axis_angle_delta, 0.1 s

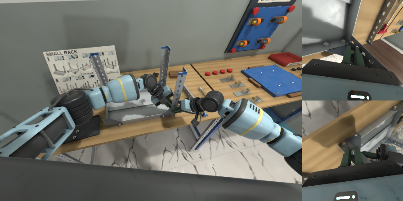R 514 -95 76, 27 58 -76, -24 81 53, 12. L 544 -81 78, -5 -65 -75, 24 -74 63, 12. Base. Head 5 49. Camera 143 6 575, 66 5 -75, 8 -100 0

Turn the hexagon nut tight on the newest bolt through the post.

right position: -0.1 0.0 0.1; rotation: 0.96 0.28 -0.06 8.4; gripper: 0.0
left position: 0.0 0.1 0.2; rotation: 0.00 0.16 -0.99 0.1; gripper: 0.0
base: 0.0 0.0 0.0
head: 0.1 0.0
